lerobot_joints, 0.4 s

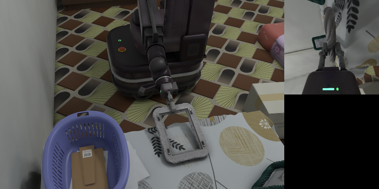R joints -82 45 45 31 -18 58, 121 753 56, -3 96 -27, 1 -27 -96, 17. Torso joints 29. Camera 366 1378 773, -15 -70 -70, -98 21 0
{"j1.pos": -82.3, "j2.pos": 45.4, "j3.pos": 45.4, "j4.pos": 30.8, "j5.pos": -18.3, "j6.pos": 57.7, "grip.pos": 24, "t1.pos": 28.7}

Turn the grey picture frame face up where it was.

{"j1.pos": -81.9, "j2.pos": 45.5, "j3.pos": 45.5, "j4.pos": 39.7, "j5.pos": -16.9, "j6.pos": 48.8, "grip.pos": 0, "t1.pos": 28.8}
